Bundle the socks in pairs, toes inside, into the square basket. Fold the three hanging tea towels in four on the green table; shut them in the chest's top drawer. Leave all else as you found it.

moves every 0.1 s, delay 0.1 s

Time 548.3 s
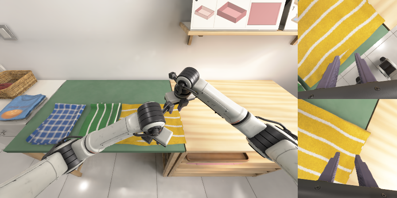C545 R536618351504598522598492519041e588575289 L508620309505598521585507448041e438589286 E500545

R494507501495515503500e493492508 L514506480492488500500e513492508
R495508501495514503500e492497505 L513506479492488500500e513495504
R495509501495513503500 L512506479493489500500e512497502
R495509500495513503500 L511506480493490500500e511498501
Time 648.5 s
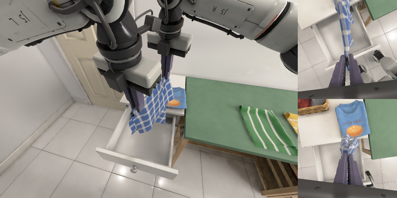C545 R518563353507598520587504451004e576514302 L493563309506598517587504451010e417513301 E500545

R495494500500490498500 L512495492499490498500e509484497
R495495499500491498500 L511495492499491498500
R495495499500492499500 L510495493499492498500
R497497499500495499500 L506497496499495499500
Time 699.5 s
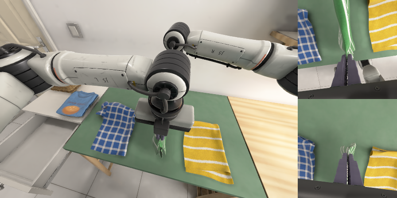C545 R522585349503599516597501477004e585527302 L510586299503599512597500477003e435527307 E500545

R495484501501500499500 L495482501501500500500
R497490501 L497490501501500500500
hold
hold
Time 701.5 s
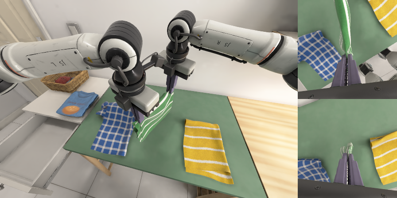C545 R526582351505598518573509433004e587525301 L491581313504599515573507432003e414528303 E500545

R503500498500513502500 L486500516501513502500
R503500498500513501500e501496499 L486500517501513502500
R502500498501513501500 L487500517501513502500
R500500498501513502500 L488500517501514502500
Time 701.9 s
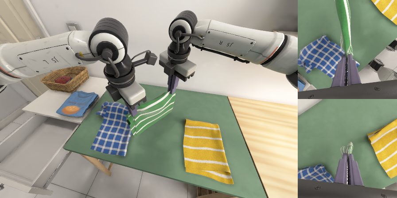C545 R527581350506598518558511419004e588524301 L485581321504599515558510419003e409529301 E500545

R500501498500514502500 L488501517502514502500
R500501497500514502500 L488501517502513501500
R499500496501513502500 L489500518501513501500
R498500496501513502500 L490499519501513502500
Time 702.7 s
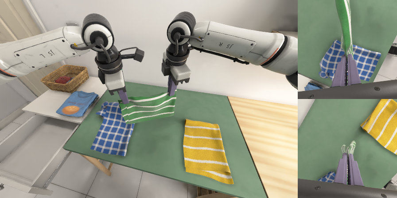C545 R526582347507598517520515403004e588525301 L476581337506599516520514403003e403530299 E500545

R498500496500512502500 L493501517502513502500
R497500496500512502500 L494501517501512501500
R496500496501512502500 L495500517501511501500
R495500496501511502500 L496500516501511502500
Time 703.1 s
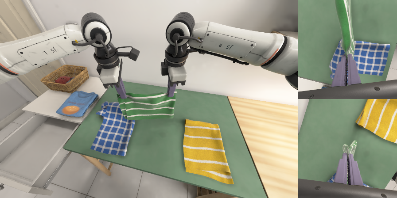C545 R525582345507598517501517401004e587525301 L473582345507598516501516401003e403531299 E500545

R494500496500510501500 L496500515501511502500
R494501496500510501500 L496500515501511501500
R494501496500510502500 L496500514501510501500
R495500496500509502500e497509502 L498500513501509501500
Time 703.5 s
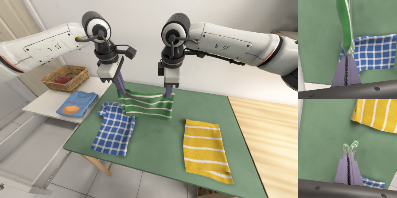C545 R522582343507598516485517403004e586525302 L471582351507598516485517403003e405531299 E500545

R495500497501508501500e493518504 L499500512501508501500
R497500499501505500500e497513502 L499500507501505501500
R499500500500502500500
hold
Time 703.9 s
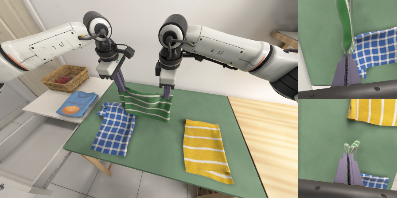C545 R521583342507598516477517404004e584531303 L471582354508598516477518404003e406531300 E500545

hold
hold
B497500500
B487500500
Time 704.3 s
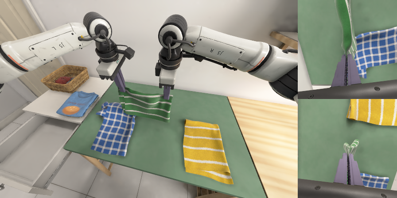C545 R521583342507598516477517404004e584531302 L471583354507598516477518404003e406531300 E500545

B474500500
B461500500
B451500500
B444500500
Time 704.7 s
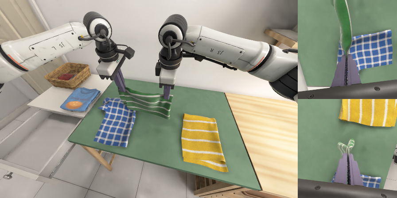C545 R521583342507598516477517404004e584531303 L471583354507598516477518404003e406531300 E500545

B441500500
B441500500
B444500500
B451500500
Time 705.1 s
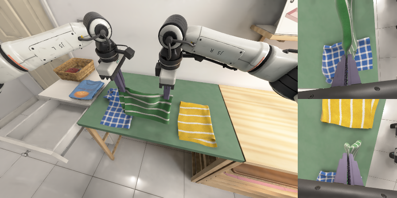C545 R521583342507598516477517404004e584531303 L471582355508598517477518404003e406531300 E500545

B461500500
B472500500
B485500500
B497500501
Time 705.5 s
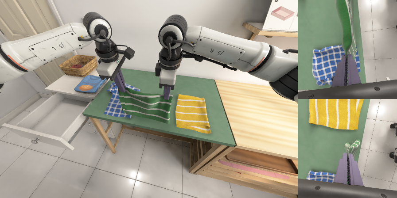C545 R521583343507598516477518404004e584531303 L471582355508598517477518404003e406531301 E500545

B502500507
R500501501 B501500515
B499500523
L499499499 B499500530
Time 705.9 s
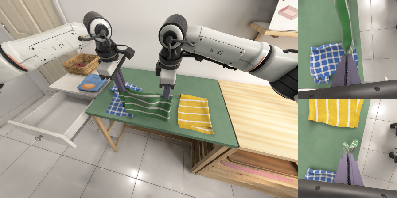C545 R521583342507598516477517404004e584531303 L471582354507598516477518404003e406531300 E500545

L499500500 B500500537
B500500543
R499500500 L499500500 B499500550
B499500556
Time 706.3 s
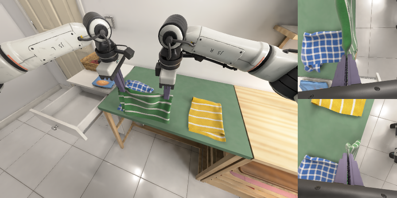C545 R521583342507598516477517404004e584531303 L470583354507598516477518404003e406531300 E500545

B500500561
B500500566
L500500500 B500500571
R499500500 L499499499 B500500574
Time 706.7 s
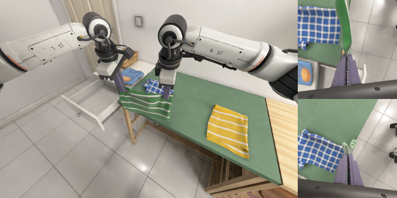C545 R520583342507598516477517404004e583531303 L470582354508598517477518404003e406531300 E500545

R499500500501499500500 L499499499500499500500 B500500576
L500500500 B500500579
B500500580
B500500581
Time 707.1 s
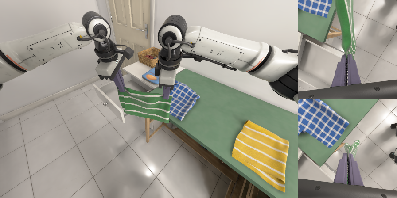C545 R520583342507598516478518404004e584531303 L470582354508598517478518404003e405531300 E500545

B500500581
B500500580
B500500578
B500500576
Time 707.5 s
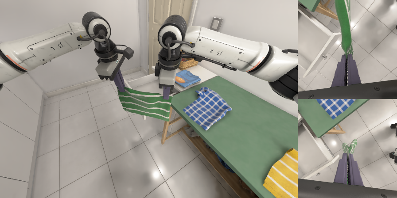C545 R520583342507598516478518404004e584531303 L470582354508598517478518404003e405531300 E500545

B500500573
B500500570
B500500566
B500500561
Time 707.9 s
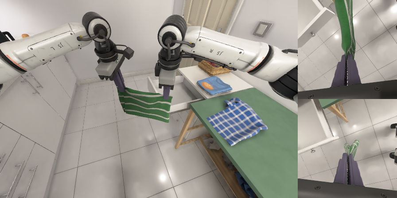C545 R520583342507598516478518404004e584531303 L470582354508598517478518404003e406531300 E500545

B500500555
B500500549
B500500542
R501500500 L501500500 B500500535
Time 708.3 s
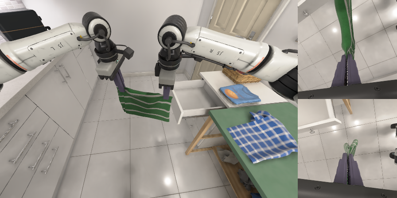C545 R520583342507598517478518404004e584531303 L470582354508598517478518404003e406531300 E500545

B500500529
B500500522
B500500514
R501500500 L501500501
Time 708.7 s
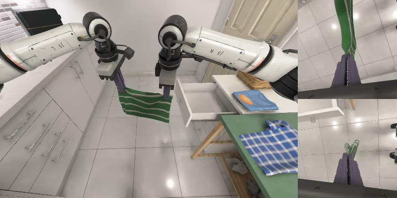C545 R521583342507598517478518404004e584531303 L470582354508598517478518404003e406531300 E500545

B503500501
B508500500
R500500500499500500500 L500500500 B515500500
B522500500
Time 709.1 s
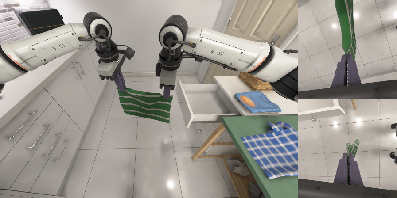C545 R521583342507598516477518404004e584531303 L471582355507598517478518404003e406531300 E500545

B528500500
B534500500
B540500500
B545500500
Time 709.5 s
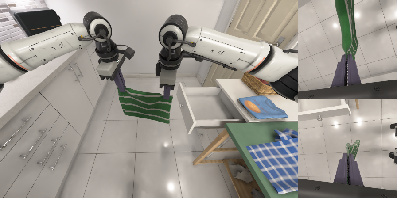C545 R521583342507598516477517404004e584531303 L471582354507598517478518404003e406531300 E500545

B550500500
B555500500
B559500500
B562500500
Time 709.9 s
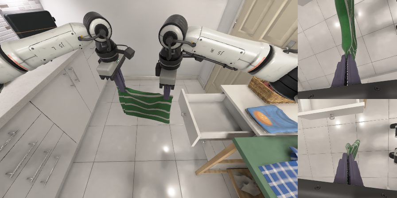C545 R521583342507598516477517404004e584531303 L471582354507598517478518404003e406531300 E500545

B565500500
B567500500
B569500500
B570500500
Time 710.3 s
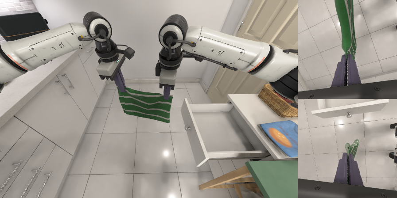C545 R521583342507598516477517404004e584531303 L471582354507598517478518404003e406531300 E500545

B571500500
B570500500
B569500500
B568500500
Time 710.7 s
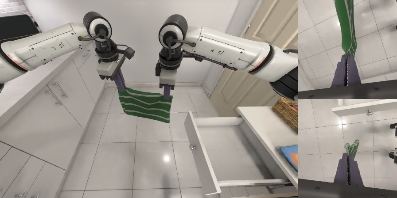C545 R521583342507598516477517404004e584531303 L471582354507598516478518404003e406531300 E500545

B566500500
B563500500
B560500500
B557500500
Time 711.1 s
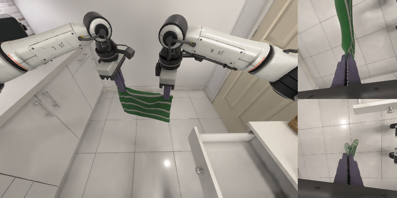C545 R521583342507598516477517404004e584531303 L471582354507598516478518404003e406531300 E500545

B552500500
B547500500
B542500500
B536500500
